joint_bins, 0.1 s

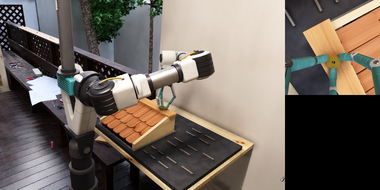R joints 109 26 -110 90 -73 79 115, 521 -27 173, 0 0 -100, -56 83 0, 21, tips 0 -15 200, 16 10 202, -13 9 201. Torso joints 407. Base. Camera -374 -882 764, 60 70 -39, 77 -64 3

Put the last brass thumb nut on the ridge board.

131 128 125 128 131 126 169 9 128 128 128 128 128 128 128 128 128 128 128 128 128
